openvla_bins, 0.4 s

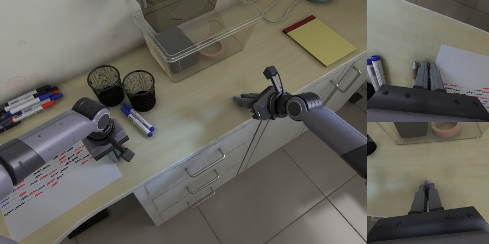R 181 -66 806, -49 -14 86, 74 -59 32, 11. L -185 91 731, 3 51 86, -78 55 -29, 8. Camera 687, -3 -50 -86

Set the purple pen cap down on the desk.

128 128 128 126 130 127 65 128 128 128 128 128 128 63
